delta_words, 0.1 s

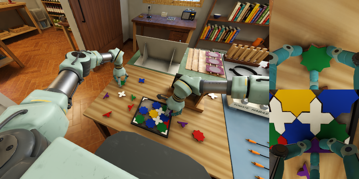R 210 566 323, -4 100 0, 79 3 61, 18, tips 0 -15 146, 15 10 147, -14 10 146. L -112 584 614, 0 100 0, 87 0 49, 51, tips 0 33 146, 29 -16 146, -29 -17 146. Base. Head 23 47. Camera 600, 0 74 68, 100 0 0

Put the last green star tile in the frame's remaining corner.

R right 0 close 13t500499500i500501500m500501500 L right 8 up 18 near 9 tipaway 0 close 15t500492498i490505497m511506497 B500500500
